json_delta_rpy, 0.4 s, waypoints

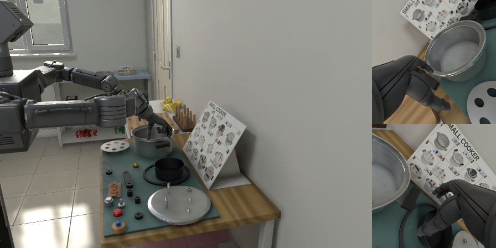R 574 93 148, 1 0 -100, 100 5 1, 75, tips 13 -4 104, 20 83 105, 6 83 105, -8 34 55, -18 33 50. L 483 363 147, 0 1 -100, -97 25 0, 49, tips 13 3 105, 13 -81 105, 5 -37 62, -8 -34 55, -18 -33 49. Base. Camera 375 -1097 624, 24 91 -33, 97 -26 0

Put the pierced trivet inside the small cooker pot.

{"right": {"position": {"x": -10.4, "y": -19.8, "z": 4.4}, "rotation": {"roll": 0.0, "pitch": 0.5, "yaw": -2.7}, "thumb": {"thumb_x": 0.0, "thumb_y": -0.3, "thumb_z": 0.0}, "index": {"index_x": -0.1, "index_y": 0.4, "index_z": -0.1}, "middle": {"middle_x": 0.0, "middle_y": -0.2, "middle_z": 0.0}, "ring": {"ring_x": 0.0, "ring_y": 0.1, "ring_z": -0.5}, "little": {"little_x": 0.1, "little_y": 0.1, "little_z": 0.0}}, "left": {"position": {"x": -82.5, "y": -32.4, "z": -40.2}, "rotation": {"roll": -0.5, "pitch": -0.2, "yaw": -23.7}, "thumb": {"thumb_x": -0.1, "thumb_y": 0.1, "thumb_z": 0.2}, "index": {"index_x": -0.1, "index_y": 0.3, "index_z": 0.4}, "middle": {"middle_x": 0.1, "middle_y": -0.4, "middle_z": -0.5}, "ring": {"ring_x": 0.0, "ring_y": 0.1, "ring_z": -0.6}, "little": {"little_x": 0.1, "little_y": 0.0, "little_z": 0.1}}, "base": {"forward": -0.1, "left": 0.0, "turn_left": 0.0}}
